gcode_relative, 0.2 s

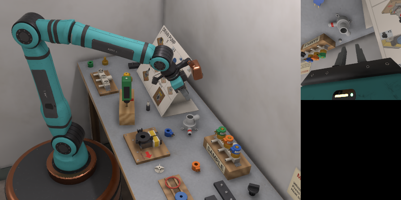R 391 -460 171, 40 -34 -85, 65 76 0, 28. Camera -685 -1194 1112, 60 53 -60, 67 -74 2

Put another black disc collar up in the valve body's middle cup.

G91 G1 X15.6 Y-47.3 Z-25.8 A-1.0 B-1.8 C2.0 S28.0
